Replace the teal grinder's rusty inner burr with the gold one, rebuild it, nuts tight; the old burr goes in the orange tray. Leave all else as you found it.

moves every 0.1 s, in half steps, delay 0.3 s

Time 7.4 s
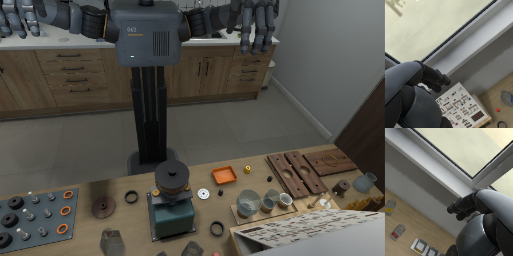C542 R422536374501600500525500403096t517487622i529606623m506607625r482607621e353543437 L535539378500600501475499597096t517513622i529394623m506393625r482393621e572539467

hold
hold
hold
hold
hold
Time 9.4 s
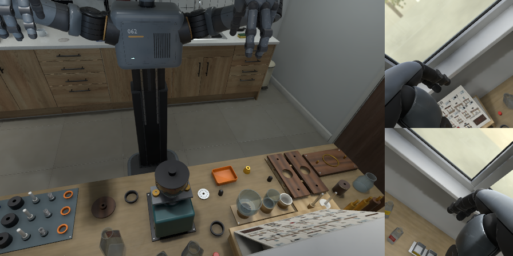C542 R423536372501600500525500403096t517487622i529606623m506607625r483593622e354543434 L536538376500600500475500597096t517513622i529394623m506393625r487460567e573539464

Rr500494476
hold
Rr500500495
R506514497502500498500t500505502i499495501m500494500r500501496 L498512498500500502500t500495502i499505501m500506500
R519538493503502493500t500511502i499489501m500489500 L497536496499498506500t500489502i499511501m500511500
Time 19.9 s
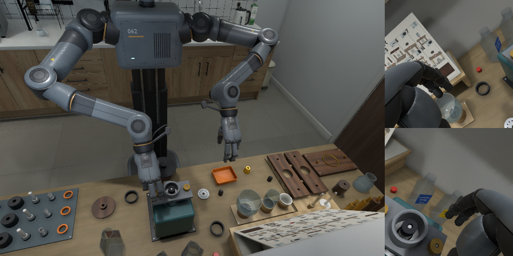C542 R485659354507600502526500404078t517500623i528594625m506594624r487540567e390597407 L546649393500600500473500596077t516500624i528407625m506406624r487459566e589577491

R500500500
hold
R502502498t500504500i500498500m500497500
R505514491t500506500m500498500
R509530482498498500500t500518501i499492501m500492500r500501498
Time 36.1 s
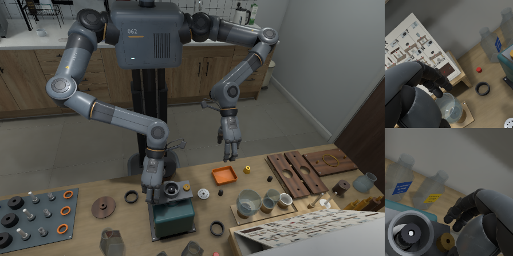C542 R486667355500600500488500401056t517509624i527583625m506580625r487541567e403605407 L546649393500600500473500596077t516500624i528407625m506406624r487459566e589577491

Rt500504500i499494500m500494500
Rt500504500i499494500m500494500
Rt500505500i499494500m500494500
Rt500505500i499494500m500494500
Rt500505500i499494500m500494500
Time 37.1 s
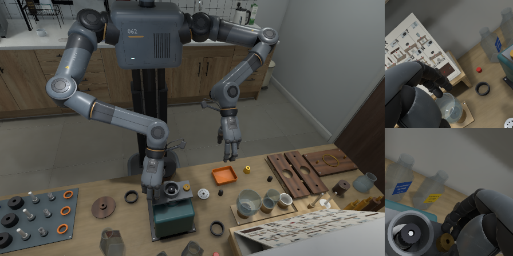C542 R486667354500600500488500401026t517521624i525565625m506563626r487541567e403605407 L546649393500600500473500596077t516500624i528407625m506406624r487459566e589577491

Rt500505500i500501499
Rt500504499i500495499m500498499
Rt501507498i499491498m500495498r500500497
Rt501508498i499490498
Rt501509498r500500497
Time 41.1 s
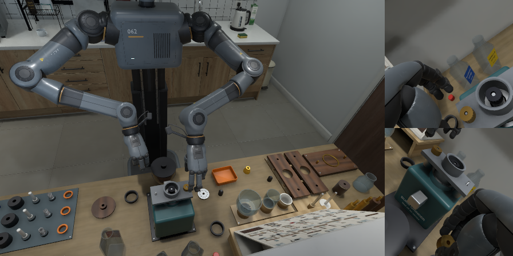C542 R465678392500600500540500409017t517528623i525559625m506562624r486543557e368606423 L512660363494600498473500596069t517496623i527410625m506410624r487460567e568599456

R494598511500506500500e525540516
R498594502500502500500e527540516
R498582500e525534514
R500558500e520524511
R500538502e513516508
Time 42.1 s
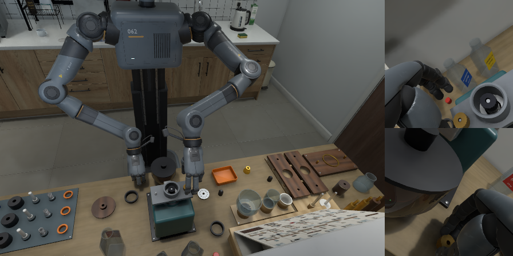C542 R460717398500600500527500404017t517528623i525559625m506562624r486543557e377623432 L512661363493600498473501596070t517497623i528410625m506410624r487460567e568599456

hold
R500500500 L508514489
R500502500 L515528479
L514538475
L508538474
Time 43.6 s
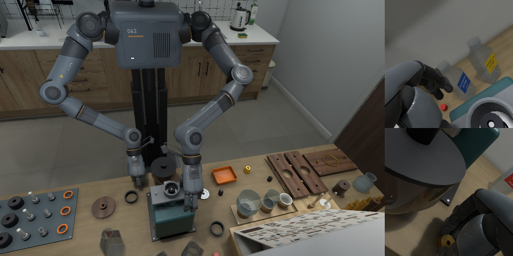C542 R460718398500600500527500404016t517528623i525559625m506562624r486543557e377624432 L512669351493600498473500596073t520500623i528410625m506410624r487460567e559603449

L531500505t494496500e517490507
R502500500 L522500513500500500500t495501500
L513500516t497504500
L503500518t498506499
L495498519t500508499
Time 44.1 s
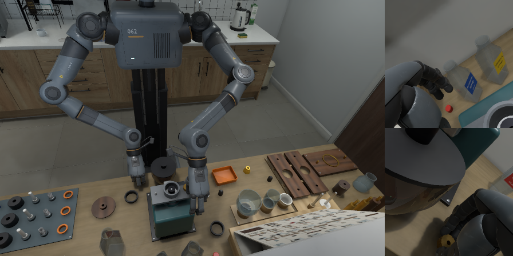C542 R460718398500600500527500404016t517528623i525559625m506562624r486543557e377624432 L518669350493600498473500596061t516488624i528410625m506410624r487460567e562601450

L487500518t501510499
L478500514t502511500
L471500507t504511500
R496502501 L467500497t507509500
L466498489t510506500
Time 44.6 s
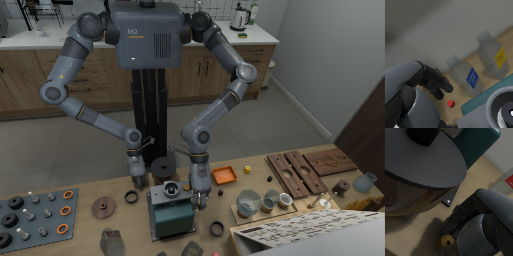C542 R461718398499600500527500404016t517528623i525559625m506562624r486543557e377624432 L518669354494600498473500596066t511492623i528410625m506410624r487460567e564602453

L475496480t512500501
L484496474t512495501
L500498472t508491501
R502500498 L515500477t503492501
L523500490t500494501
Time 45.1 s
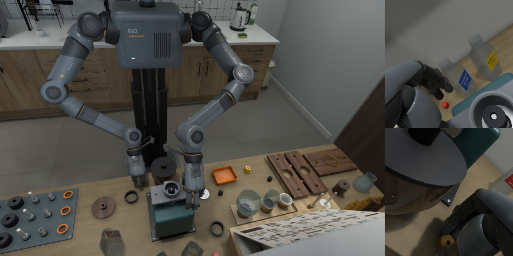C542 R460718398500600500527500404016t517528623i525559625m506562624r486543557e376624432 L512669352493600498474500596077t520504623i528410625m506410624r487460567e560603450

R504500501 L524500500t497496501
L523500506
L524500512t491499500e520488511
L521502519t492503499e520492513
L512504522t490507499
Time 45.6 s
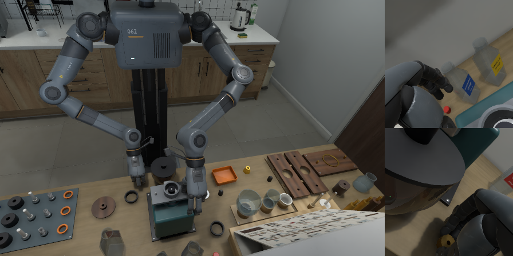C542 R460718398500600500527500404016t517528623i525559625m506562624r486543557e377624432 L516669349493600498473500596065t527492624i528410625m506410624r487460567e560602450

L500504524t491511499
L487504522t492515499
R498500500 L474504516t496516499
L471502509t500514499
R496500501 L476500504t504510499
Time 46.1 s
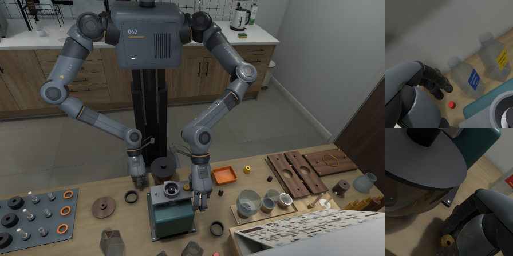C542 R461718398499600500527500404016t517528623i525559625m506562624r486543557e377624432 L519669353493600498472500596063t513490623i528410625m506410624r487460567e564601453

L484500501t507504500
Lt508500501
Lt508497501
Rt500513497i500493498 Lt507494501
Lt506493501
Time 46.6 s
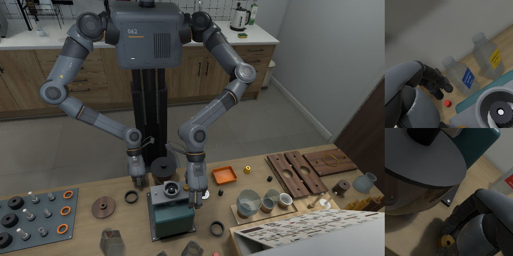C542 R460718398500600500527500404016t517528623i525559625m506562624r486543557e377624432 L515669355494600498473500596079t512506622i528410625m506410624r487460567e563602452

R502502498 L499498496t505491501
Rt502511497i500494498m500496499 Lt504491501
Rt502509498i500495499m500497499 Lt503489501
Rt502507499i500497499 L497500492t503488501
R500500498t500502500i500499500m500499500 L492500489t502487501
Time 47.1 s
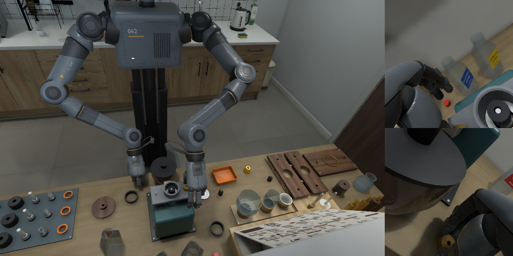C542 R460718398500600500527500404017t515528623i525559625m506562624r486543557e377624432 L515669355493600498473500596077t518504623i528410625m506410624r487460567e563602452

Rt499500500i500500499m500501500 L487498484t502486501
Rt499499500i500501500 L488498478t502485500
Rt500499500i500502500m500502500 L496498472t500484500
Rt500498500i500502500m500502500 L506500475t498485500
Rt500495500i501507500m500506500r500499502 L515500481t496491500
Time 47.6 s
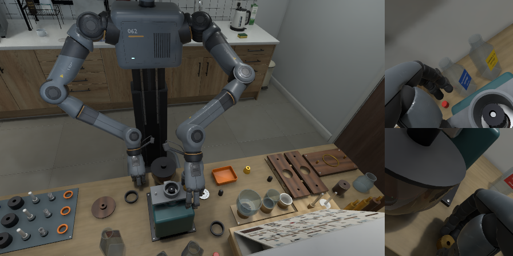C542 R460717398500600500527500404020t515526624i525560625m506564624r486543557e377624432 L512669353493600498473500596074t521500623i528410625m506410624r487460567e561603451

Rt501493500i501512500m500508500r500499505 L521500493t497499500
R500496502t501495500r500499505 L520498499t498507500
R498484502t501499500r500499506 L517498505t499509500
R498472500t501501500r500499505 L514498510t499509500
R500454498r500499504 L511502517t498510500
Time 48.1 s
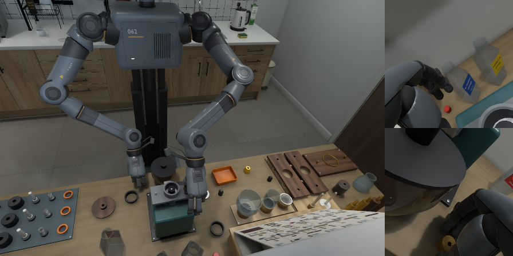C542 R460717398500600500527500404036t516520624i526571625m506572624r487541561e376624432 L516669349493600498473500596061t518488623i528410625m506410624r487460567e560602450

R500436500e479470485 L505502521t498512500e516494510
R500416502e475462482 L496502525t497514499
R498400500e471458482 L486502525t497517499
R492396489e469452483 L475502518t500517499
R484400476e469446483 L469502509t503515499
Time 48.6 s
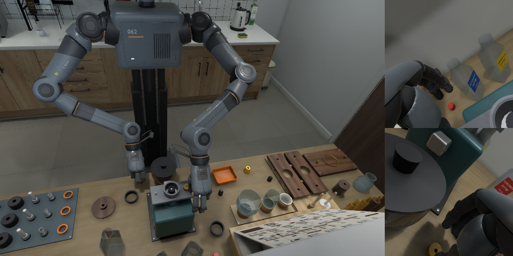C542 R460703398500600500527500404036t517520624i526573625m506573624r487540566e371617429 L519668352494600498472500596062t515488624i528410625m506410624r487460567e564601452

R473408458e467440485 L467500497t506509499
R465420445e466434487 L472500488t507502500
R463426435e468432491 L485498482500500500500t505497501
R463426431e473432494 L497500480t503494501
R465428433e475434496 L507500483t501492501
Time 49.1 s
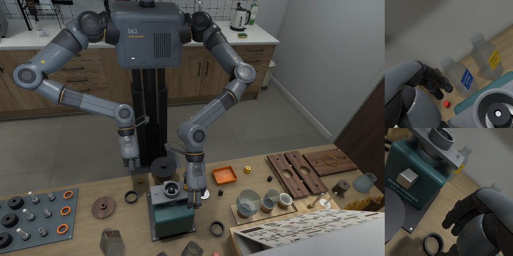C542 R455677390500600500527500404036t517520624i526573625m506573624r487540566e362602425 L513669354493600498473500596081t516508622i528410625m506410624r487460567e562602451

R465430433e479436497 L516500485t499491501
R463430433 L521498491t497491501
R465432435 L528500496t495491500
R473444446 L529500504t493492500
R482458460 L532502511t491492500
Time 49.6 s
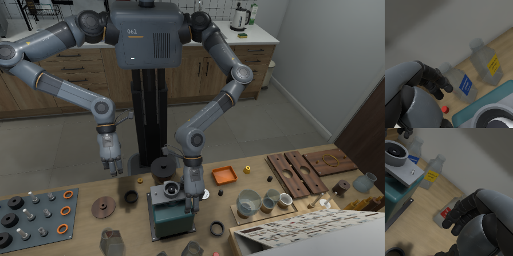C542 R445657371500600500527500404036t517520624i526573625m506573624r487540566e356584425 L513669349493600498473500596075t523501623i528410625m506410624r487460567e560601449

R493478481 L529504520
L518504525t488503500
L502504526t491508499
L487502520t494510499
R494500503 L478500512t498508499
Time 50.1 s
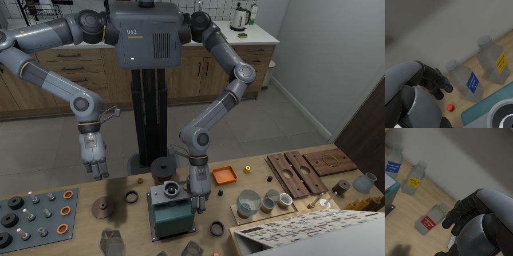C542 R441648362500600500527500404036t517520624i526573625m506573624r487540566e354577425 L519668351493600498472500596059t517486624i528410625m506410624r487460567e563601452

R494500501 L472500502t501507500
R496500499 L469500497t505506501
L468498493t509503501
L473498484t512498502
R496502499 L483498472t514494502
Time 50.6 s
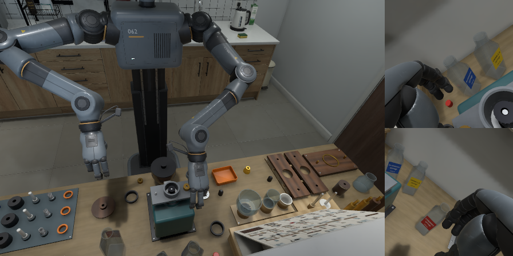C542 R441648362500600500528500404036t517520624i526573625m506573624r487540566e354577425 L516669354494600498473500596074t505501622i528410625m506410624r487460567e563602452

L499498466t511491502
L516500471t506489501
R506500499 L528502485t502492500
L530500499t498497500e511490504
R505496503 L528498510t496501500
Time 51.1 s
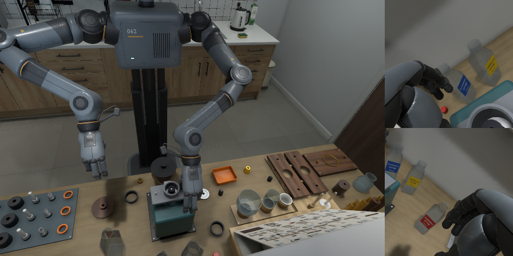C542 R439648362500600500527500404036t517520624i526573625m506573624r487540566e354577426 L512669349493600498474500596071t521498624i528410625m506410624r487460567e559602448

L521498515t495503500
L516502522t494506499
L506502527t495508499
L496504529t496510499
R499498504 L482500525t498511499
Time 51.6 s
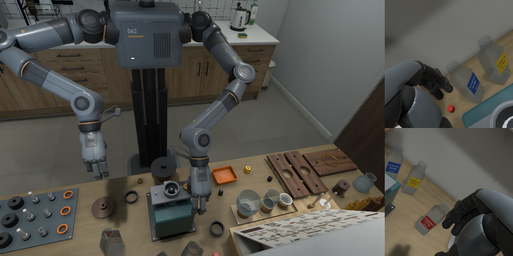C542 R440648362500600500527500404036t517520624i526573625m506573624r487540566e354577425 L519668350493600498473500596063t518489624i528410625m506410624r487460567e563601451

L473500519t500510499
L471500509t502507500
L478500501t504503500
L489500498t504499501
Lt504497501
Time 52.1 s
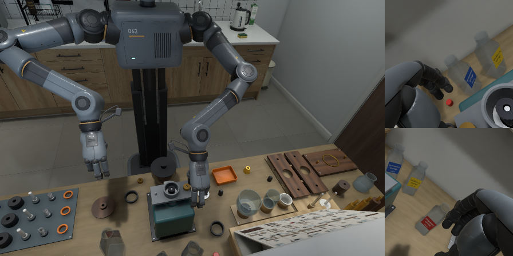C542 R441647363500600499527500404036t517520624i526573625m506573624r487540566e354577425 L516669356493600498473500596076t513502622i528410625m506410624r487460567e564602453

L504498499t503495501
L500498500t503493501
L491500493t502492501
L483500484t501491501
L486500476t502490501
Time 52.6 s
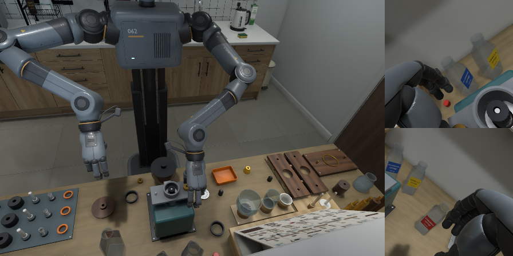C542 R441648363500600500527500404036t517520624i526573625m506573624r487540566e354577425 L515669355493600498473500596076t517503623i528410625m506410624r487460567e563602453

L496500472t501489501
L508500472t500488501
L519500477t498490500
L524500488t498496500e503490495
L526498496t498499500
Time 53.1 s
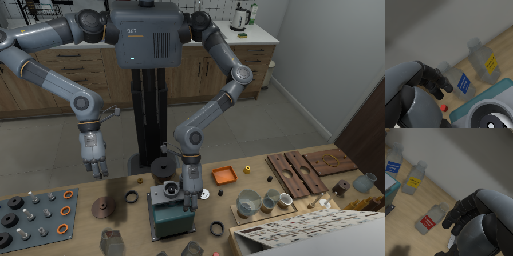C542 R440648362500600500527500404036t517520624i526573625m506573624r487540566e354577425 L512669350493600498473500596068t519494624i528410625m506410624r487460567e559602449

L523500506t499505500
L518500513t499506500
L513500520
R500500500 L504502526t499507499
L494502527t499509499
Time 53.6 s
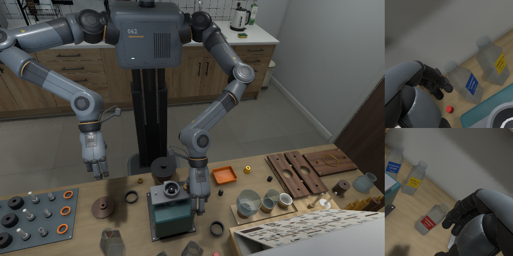C542 R440648362500600500527500404036t517520624i526573625m506573624r487540566e354577425 L518668349493600498473500596064t518491624i528410625m506410624r487460567e562601450

L484502527t500511499
L473502519t501511499
L467500509t503509499
L465498495t504504500
L473500484t504499500
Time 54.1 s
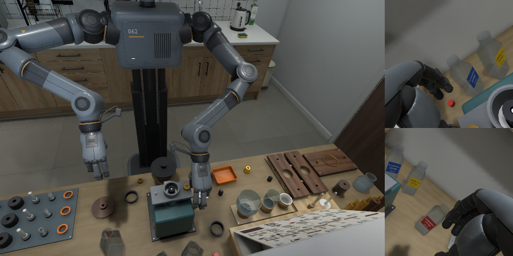C542 R441648362500600500527500404036t517520624i526573625m506573624r487540566e354577425 L518669355493600498473500596071t513498623i528410625m506410624r487460567e565602454

L484500478t503497501
L498500476t501496501
L509500478t500495501
L515500481t498494500e496490490
L522500488
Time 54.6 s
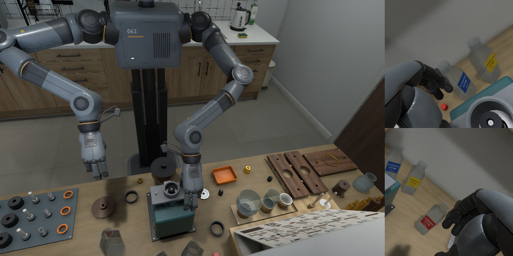C542 R440648362500600500527500404036t517520624i526573625m506573624r487540566e354577425 L512669351493600498473500596075t520502623i528410625m506410624r487460567e560603450

L528500496t496497500
L530500507t495500500
L523502517t496502500
L514502522
L502500526t499505500
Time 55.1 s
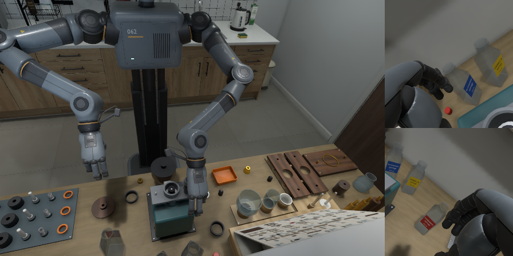C542 R440648362500600500527500404036t517520624i526573625m506573624r487540566e354577425 L517668348493600498473500596066t518493624i528410625m506410624r487460567e561601449

L492500524t500505500
L485500521t501505500
L478500514t503503500
R498500500 L473500506t504501500
L471498511500506498500t504498500
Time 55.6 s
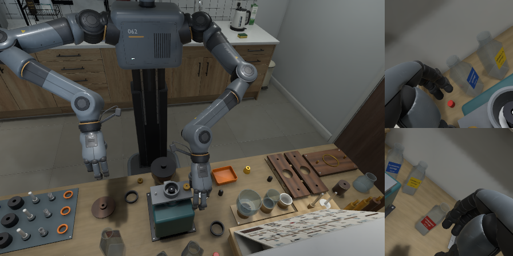C542 R441648362500600500527500404036t517520624i526573625m506573624r487540566e354577425 L518669355493600498473500596071t513498623i528410625m506410624r487460567e565601454

L475498518500514498500t504496500
R502500500 L487500520501524496500t502497500
L497500521501530494500t500498500e519478507
L501498518499534494500
R500500500 L501498518501534494500
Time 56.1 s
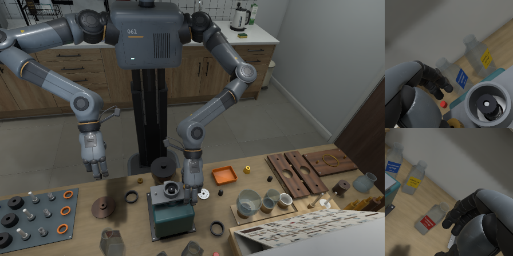C542 R440648362500600500527500404036t517520624i526573625m506573624r487540566e354577425 L512669359495600499484500599071t518498623i528410625m506410624r487460567e565602454

L498498514501528496500
L497498509502522498500
L499500504
L500500502500504500500
hold
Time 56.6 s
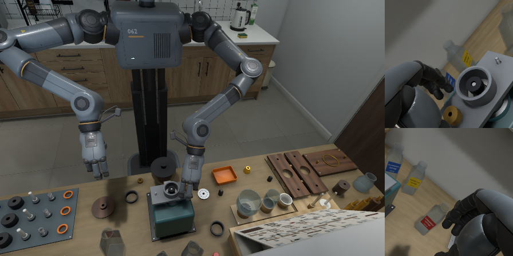C542 R440648362500600500527500404036t517520624i526573625m506573624r487540566e354577425 L512668363500600500512500599070t517497623i528410625m506410624r487460567e570596456

hold
Lt500496500i500503500m500503500
Lt500493500i499505500m500505500
Li499505500
Lt500494500i499505500m500505500
Lt500495500i500505500m500505500
